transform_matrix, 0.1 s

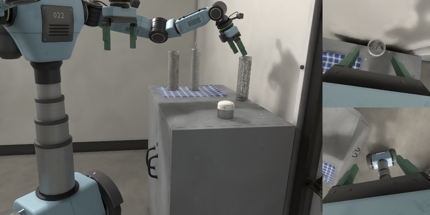R 421 14 1064, 0 0 -100, 0 -100 0, 110. L 609 586 1022, 39 39 -83, 70 -72 -1, 92. Camera 1120 -702 1130, -57 78 -27, 80 60 2
right matrix: 1.000 0.000 0.000 0.421 0.000 -1.000 0.000 0.014 0.000 0.000 -1.000 1.064; gripper: 0.110
left matrix: 0.601 0.695 0.395 0.609 0.575 -0.719 0.390 0.586 0.555 -0.007 -0.832 1.022; gripper: 0.092

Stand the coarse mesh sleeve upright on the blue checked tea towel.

right matrix: 1.000 0.000 0.000 0.421 0.000 -1.000 0.000 0.014 0.000 0.000 -1.000 1.063
left matrix: 0.600 0.694 0.396 0.625 0.575 -0.719 0.390 0.601 0.556 -0.006 -0.831 0.995
